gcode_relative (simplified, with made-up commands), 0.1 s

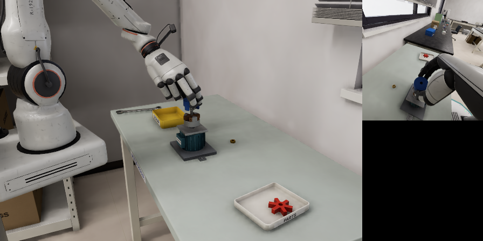R 493 -116 985, 40 -13 -91, -26 -97 2, 46, tips 21 32 176, 34 98 178, 8 99 178, -14 60 80, -31 59 72. Camera -153 -892 1314, 57 73 -37, 78 -62 -4

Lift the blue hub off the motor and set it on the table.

G91 G1 X0.9 Y-2.9 Z8.3 A0.0 B0.0 C0.0 S31.2
